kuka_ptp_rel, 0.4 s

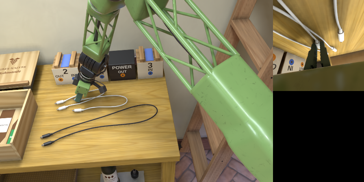R joints 3 57 96 68 21 -110, 989 25 857, 32 31 -90, -69 72 0, 11. Torso joints 750. Base. Camera 141 390 1697, 57 -47 -68, -67 -74 -5

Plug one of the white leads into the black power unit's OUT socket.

PTP_REL {A1 0.28, A2 -4.50, A3 4.46, A4 2.08, A5 -6.95, A6 12.39}
GRIP(0.0)
